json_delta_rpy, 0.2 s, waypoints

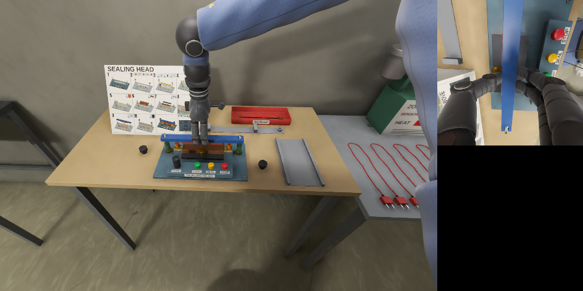R 689 16 94, 0 0 -100, -99 12 0, 22, tips 0 -25 176, 15 20 178, -15 20 178. Base. Head -4 43. Camera 139 -9 573, 72 -5 -69, -7 -100 0

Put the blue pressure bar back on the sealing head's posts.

{"arm": {"position": {"x": 0.4, "y": -0.2, "z": 0.1}, "rotation": {"roll": 0.0, "pitch": 0.3, "yaw": -0.4}, "grip": 0.06, "thumb": {"thumb_x": 0.0, "thumb_y": -1.0, "thumb_z": 0.0}, "index": {"index_x": 0.0, "index_y": 1.0, "index_z": 0.0}, "middle": {"middle_x": 0.0, "middle_y": 1.0, "middle_z": 0.0}}, "base": {"forward": 0.0, "left": 0.2, "turn_left": 0.1}}
